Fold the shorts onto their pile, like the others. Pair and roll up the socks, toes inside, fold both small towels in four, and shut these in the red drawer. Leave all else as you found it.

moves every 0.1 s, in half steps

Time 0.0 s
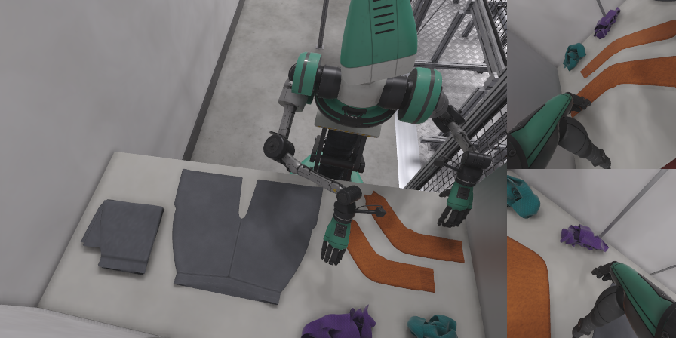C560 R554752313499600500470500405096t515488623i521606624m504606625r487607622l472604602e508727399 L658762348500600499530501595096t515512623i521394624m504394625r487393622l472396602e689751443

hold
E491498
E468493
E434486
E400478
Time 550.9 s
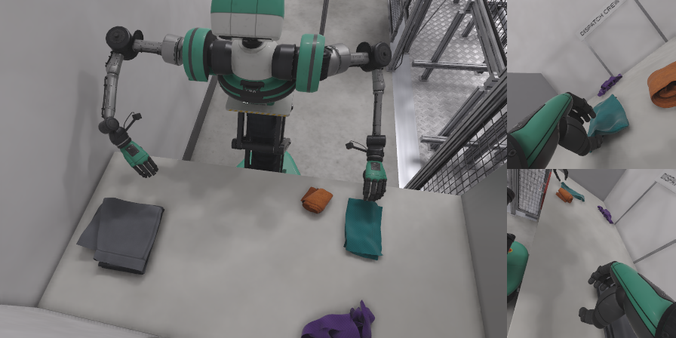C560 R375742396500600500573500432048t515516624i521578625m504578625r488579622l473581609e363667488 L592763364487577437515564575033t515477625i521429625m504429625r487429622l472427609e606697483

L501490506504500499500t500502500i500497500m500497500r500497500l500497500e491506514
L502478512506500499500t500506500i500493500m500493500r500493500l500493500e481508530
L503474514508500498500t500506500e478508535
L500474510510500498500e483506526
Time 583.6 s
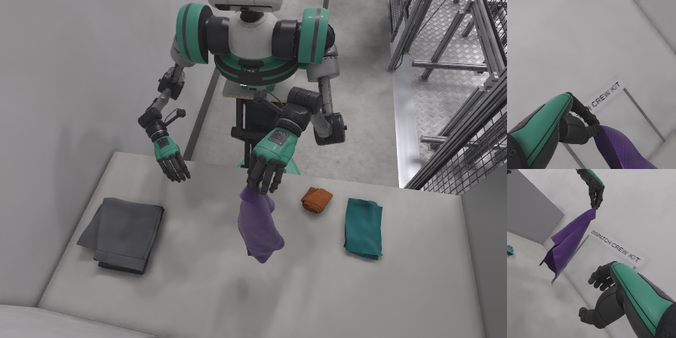C560 R428703364531578446539438432048t515516624i521578625m504578625r488579622l473581609e396716481 L491639320465574443539567564000t515460625i522449626m509447627r487452621l472451609e550692393

R562500506475508487500
R564500506473508485500
R564500504473508485500
R563502500473508487500
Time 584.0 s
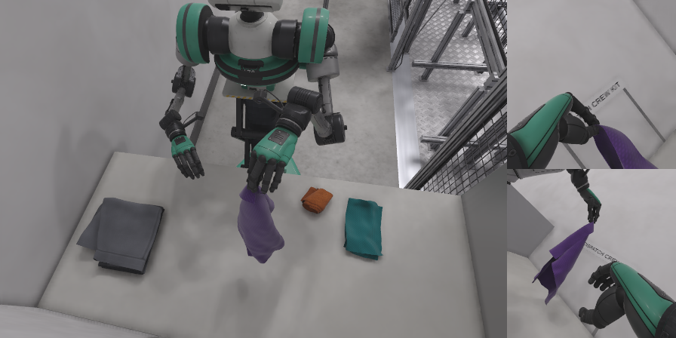C560 R442703364534563431529423444048t515516624i521578625m504578625r488579622l473581609e408722488 L491639320465574443539567563000t515460625i522449626m509447627r487452621l472451609e550692393

R563502498473508487500
R562502496473508485500
R564500494471508485500
R565502489471508487500
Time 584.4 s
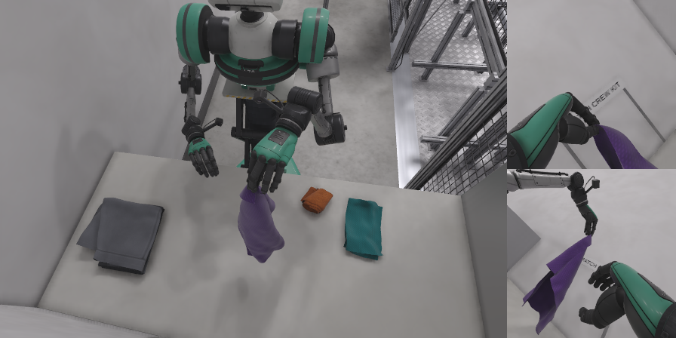C560 R455702363535544418518410459048t515516624i521578625m504578625r488579622l473581609e412723490 L491639320465574443539567563000t515460625i522449626m509447627r487452621l472451609e550692393

R561506488473508489500
R557508487473508489500
R559506487471508489500
R564504485469508490500
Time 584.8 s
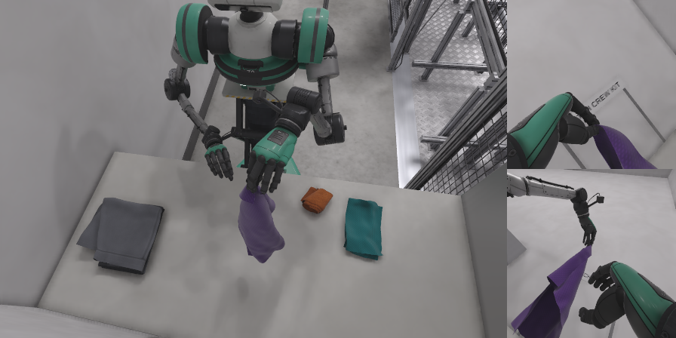C560 R466703360533527410510404475048t515516624i521578625m504578625r488579622l473581609e401720478 L490639320465574443539567563000t515460625i522449626m509447627r487452621l472451609e550692393

R566502483470508492500
R564502481472506491500
R561502478472506491500
R561504476471506489500
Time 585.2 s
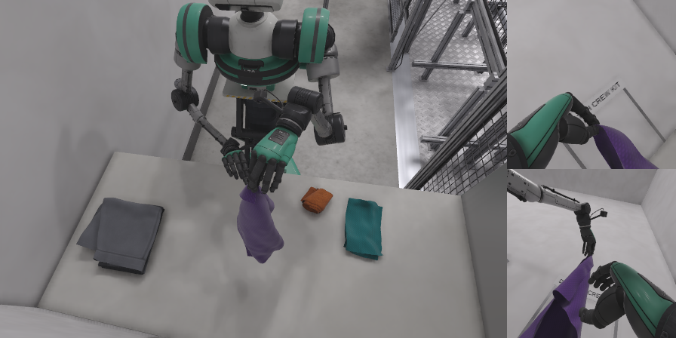C560 R480703356528502404502400498048t515516624i521578625m504578625r488579622l473581609e411723466 L491639320465574443539567563000t515460625i522449626m509447627r487452621l472451609e550692393

R559504476474506491500e563502435
R553502477476506492500
R543502479480506494500
R532502486487504494500
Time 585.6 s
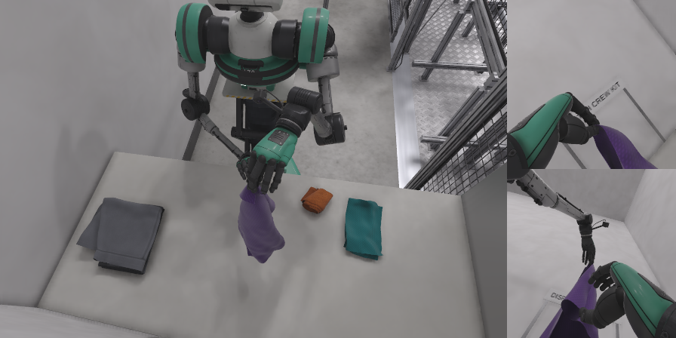C560 R491703351524483404496401516048t515516624i521578625m504578625r488579622l473581609e424723453 L491639320465574443539567563000t515460625i522449626m509447627r487452621l472451609e550692393

R519500492491502498500
R507500497
hold
hold
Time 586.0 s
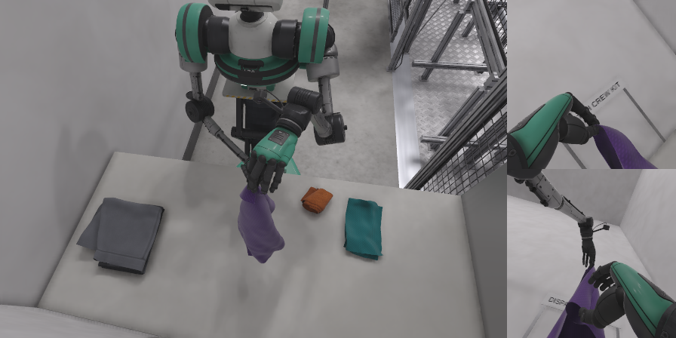C560 R494703350523479405495402521048t515516624i521578625m504578625r488579622l473581609e428722451 L491639320465574443539567563000t515460625i522449626m509447627r487452621l472451609e550692393

hold
R496504501505498495500t500505500i500495500m500495500r500495500l500496500
R492510502508496488500
R487518505511492484500i500495500m500495500r500495500l500496500
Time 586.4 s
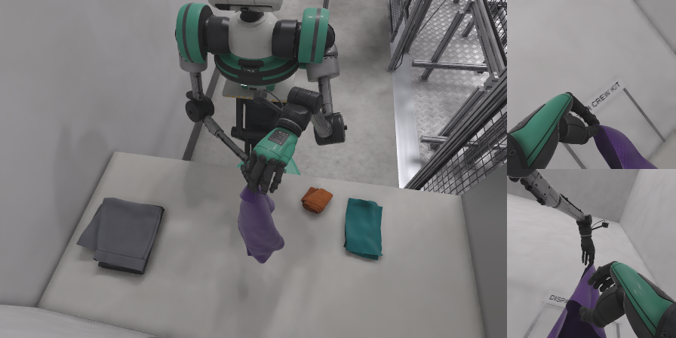C560 R493704350523481405492402518043t515518624i521576625m504576625r488576622l473579609e428723452 L491639320465574443539567563000t515460625i522449626m509447627r487452621l472451609e550692393

R483522505514490479500t500503500i500498500m500499500l500497500
R481524506518490476500t501514498i500493499m500497499
R483522505517490474500t500501500i500499500m500499500
R485522505517490474500t500510498i500494499m500496499
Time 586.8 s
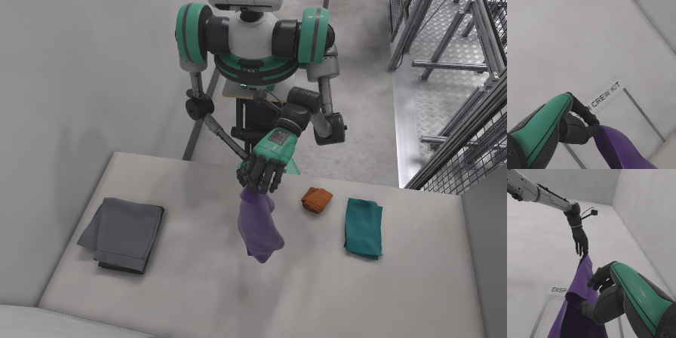C560 R489709351528488405474404505028t516528623i521569625m504571625r488573622l473575609e427724456 L491639320465574443539567563000t515460625i522449626m509447627r487452621l472451609e550692393

R484524503517490474500t499494501i500503501m500501501
R484524503517488474500t499495501
R486524503518488476500
R488522502518490476500i500501500
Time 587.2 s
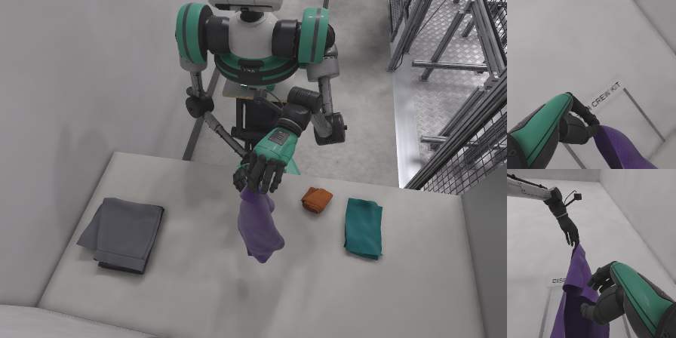C560 R486714352534494406457410490034t515523624i521572626m504572626r488573622l473575609e426725460 L491639320465574443539567563000t515460625i522449626m509447627r487452621l472451609e550692393

R490522502518490476500
R492522502517490474500
R494522501517490474500
R494520501517490474500e494502509
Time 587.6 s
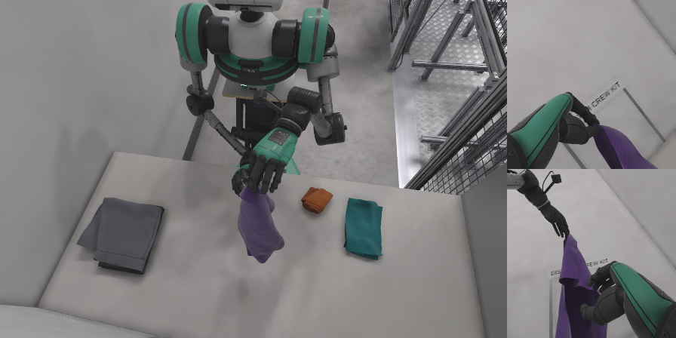C560 R485719352540499408443422476035t515522624i521572626m504572626r488573622l473575609e426726463 L491639320465574443539567563000t515460625i522449626m509447627r487452621l472451609e550692393

R496520501516488477500
R498520498516488477500
R497520496518490476500
R497520494518490476500
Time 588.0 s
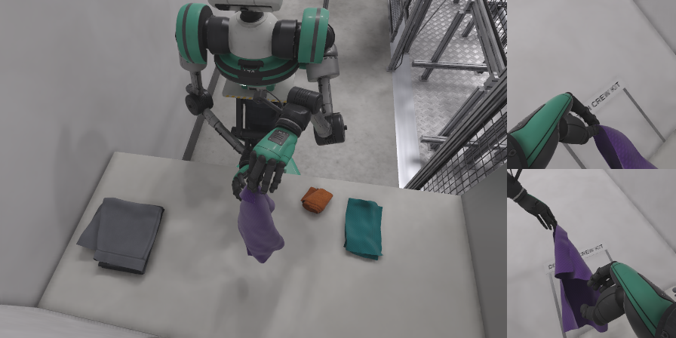C560 R485724352548502412433436462035t515522624i521572626m504572626r488573622l473575609e425726465 L491639320465574443539567563000t515460625i522449626m509447627r487452621l472451609e550692393

R498522492518490476500
R498520490517490474500
R498520488517490474500
R497520486518488476500
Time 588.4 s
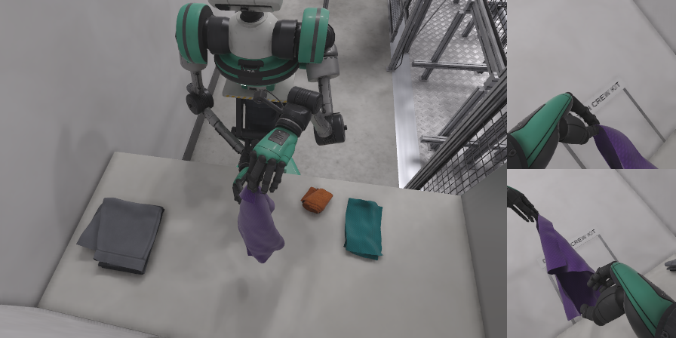C560 R484728350554503416426455450035t515522624i521572626m504572626r488573622l473575609e425726466 L491639320465574443539567563000t515460625i522449626m509447627r487452621l472451609e550692393

R497520486518488476500
R497518484518488476500
R499518482518490476500
R500518480518490476500
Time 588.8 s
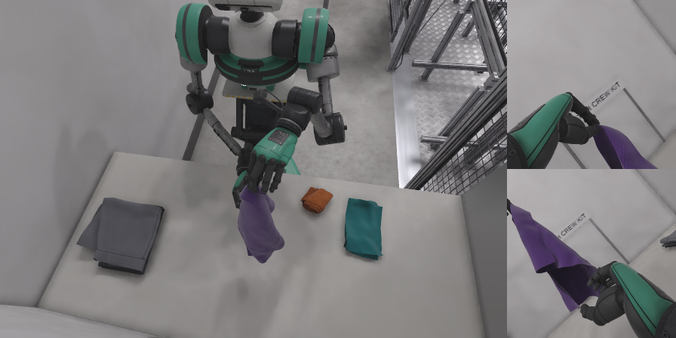C560 R484732347562503421424475440035t515522624i521572626m504572626r488573622l473575609e425726465 L491639320465574443539567563000t515460625i522449626m509447627r487452621l472451609e550692393

R502520479518490476500
R500518482516490478500
R501514484515492481500
R502510487509494486500
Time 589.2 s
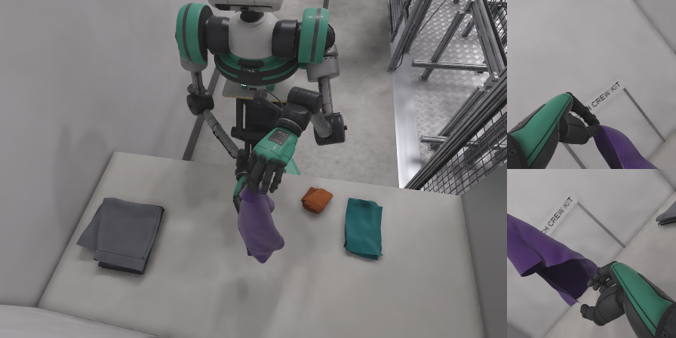C560 R485736343567501426426495433035t515522624i521572626m504572626r488573622l473575609e426726463 L491639320465574443539567563000t515460625i522449626m509447627r487452621l472451609e550692393

R500506492506496491500
R501504496505498495500
hold
hold
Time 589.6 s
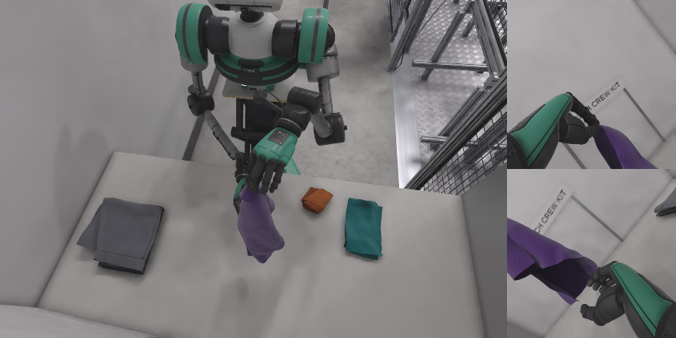C560 R485737341569500427427501431035t515522624i521572626m504572626r488573622l473575609e427726463 L491639320465574443539567563000t515460625i522449626m509447627r487452621l472451609e550692393

hold
R505500495
R512500487
R522498477498504500500
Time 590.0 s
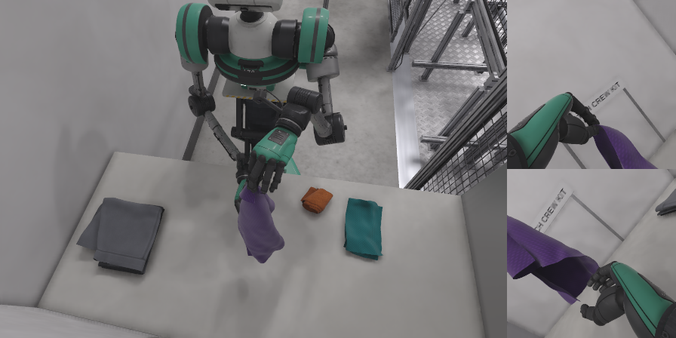C560 R486737340569500427427500431035t515522624i521572626m504572626r488573622l473575609e428726462 L491639320465574443539567563000t515460625i522449626m509447627r487452621l472451609e550692393

R527498470
R530498466500506500500
R528500466500506500500
R530500468500506500500e531486459
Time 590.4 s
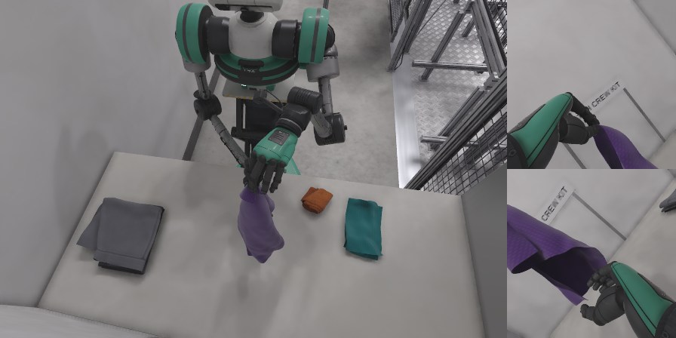C560 R492737333566500425425500434035t515522624i521572626m504572626r488573622l473575609e435724455 L491639320465574443539567563000t515460625i522449626m509447627r487452621l472451609e550692393

R528500468500504500500e522482455
R527498470500504500500e517480454
R522500475500504500500e512480459
R517500482e510482467
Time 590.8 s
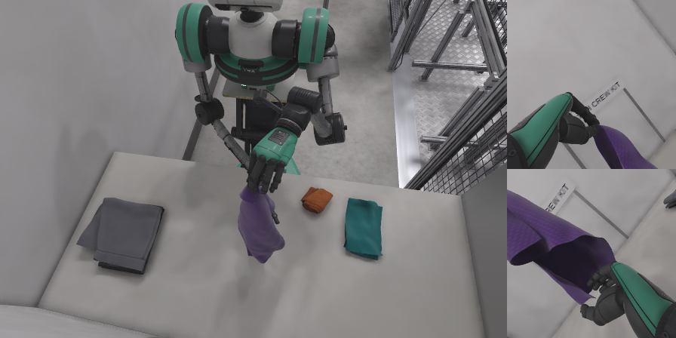C560 R497737327563499423423500437035t515522624i521572626m504572626r488573622l473575609e439720445 L491639320465574443539567563000t515460625i522449626m509447627r487452621l472451609e550692393

R512500487500502502500e508488476
R507498493e506492487
Re501498496
hold
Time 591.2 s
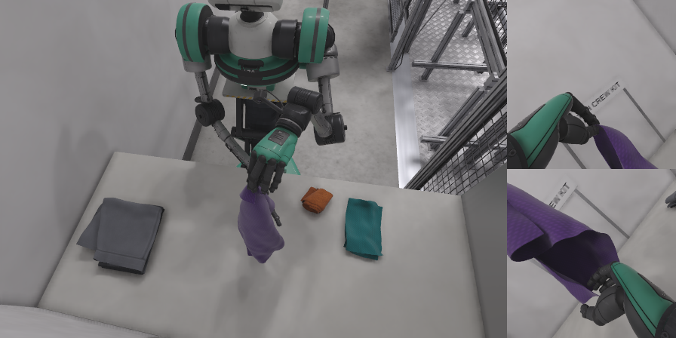C560 R499737325563500422422499437035t515522624i521572626m504572626r488573622l473575609e440718442 L491639320465574443539567563000t515460625i522449626m509447627r487452621l472451609e550692393

hold
R500498500t500503500i500497500m500497500r500497500l500498500
Rt500505500i500494500m500494500r500495500l500496500e495498493
Rt500505500r500495500l500496500
R500498500t500505500i500494500m500494500r500495500l500496500e490496490
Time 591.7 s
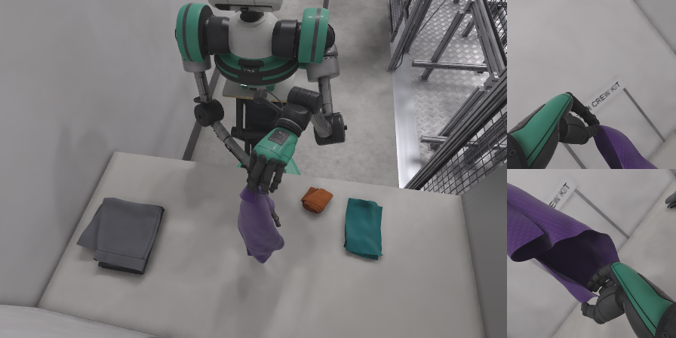C560 R498737325563500422422499437026t515526624i521567626m504567626r488569622l473572609e439718441 L491639320465574443539567563000t515460625i522449626m509447627r487452621l472451609e550692393

R502496500t500504500i500494500m500494500r500495500l500495500e492494489
Rt500504500i500494500m500494500r500495500l500495500e492494491
R500498500t500504500i500494500m500494500r500495500l500495500
R500498500t500504500i500494500m500494500r500495500l500495500
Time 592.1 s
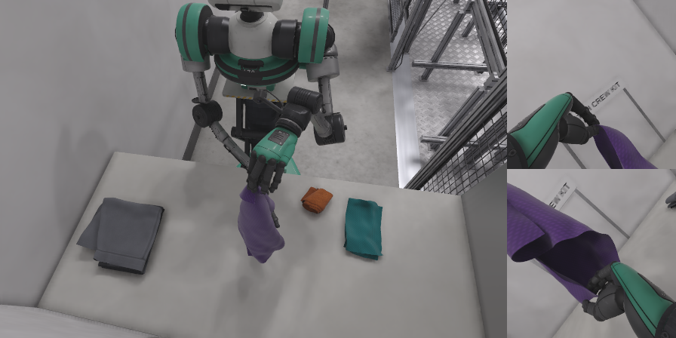C560 R499736325563500422422499437014t515531624i521560626m504560626r488563622l473566609e438717440 L491639320465574443539567563000t515460625i522449626m509447627r487452621l472451609e550692393

Rt500504500i500494500m500494500r500495500l500495500
Rt500504500i500494500m500494500r500494500l500495500
Rt500505500i500494499m500494499r500494500l500494500
Rt500505500r500494500l500494500
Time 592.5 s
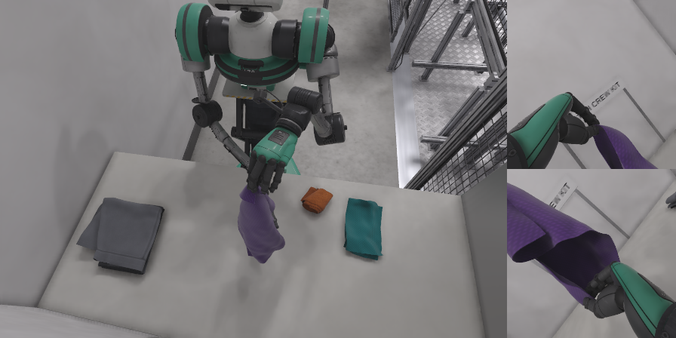C560 R499736325563500422422499437002t515536624i521553626m504553626r488556622l472559609e438717440 L491639320465574443539567563000t515460625i522449626m509447627r487452621l472451609e550692393

Rt500505500i500494499m500494500r500494500l500494500
Rt500505500r500494500l500494500
Rt500506500r500495500l500494500
Rt500507499i500497499
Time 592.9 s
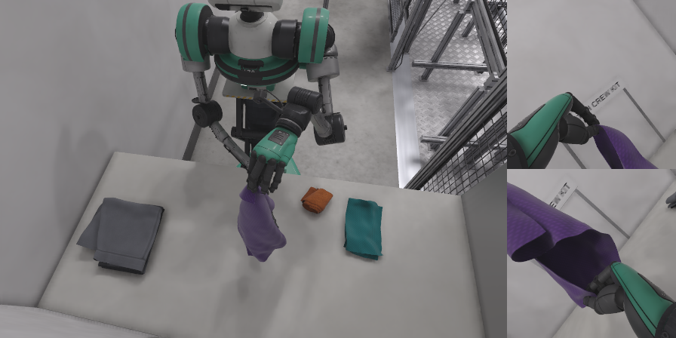C560 R499736325563500422422499437000t515537626i521551626m504548626r488548622l472552610e438717440 L491639320465574443539567563000t515460625i522449626m509447627r487452621l472451609e550692393

Rt502519493i499490496m501495497
Rt504532485i498482492m501491495
Rt505542476i497476488m501488492
Rm501488493
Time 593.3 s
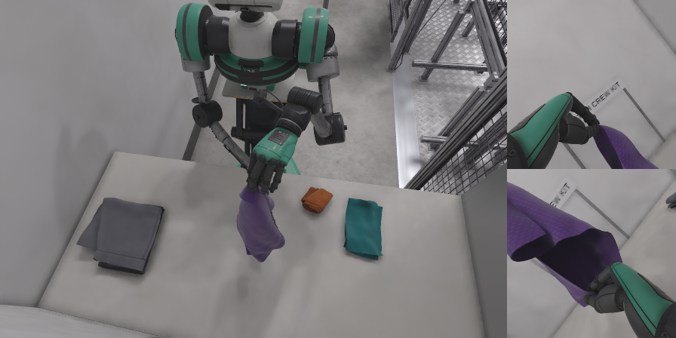C560 R499736325563500422422499437000t514540625i520551626m504547626r488547622l472549610e438717440 L491639320465574443539567563000t515460625i522449626m509447627r487452621l472451609e550692393

Rt506540477i498476488
hold
hold
Rt506538478
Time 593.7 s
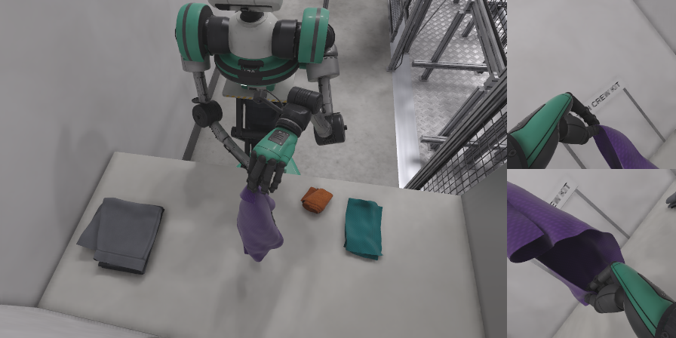C560 R499736325563500422422499437000t514542624i522551626m503547626r488547622l472549610e438717440 L491639320465574443539567563000t515460625i522449626m509447627r487452621l472451609e550692393

hold
hold
hold
hold
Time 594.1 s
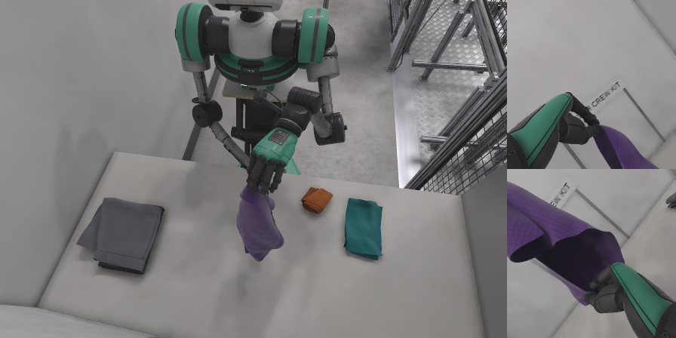C560 R499736325563500422422499437000t515542624i522551626m503547626r488547622l472549610e438717440 L491639320465574443539567563000t515460625i522449626m509447627r487452621l472451609e550692393

hold
hold
hold
hold
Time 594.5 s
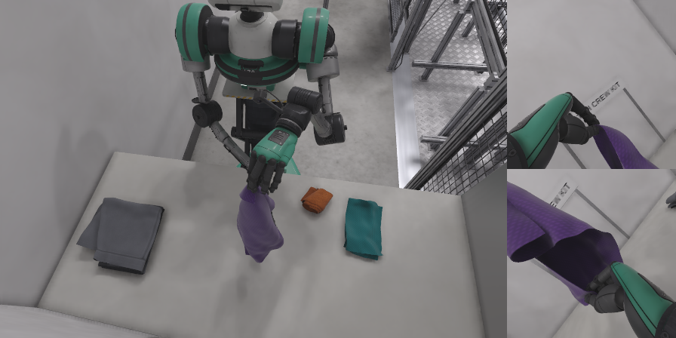C560 R499736325563500422422499437000t515542624i522551626m503547626r488547622l472549610e438717440 L491639320465574443539567563000t515460625i522449626m509447627r487452621l472451609e550692393

hold
hold
hold
hold
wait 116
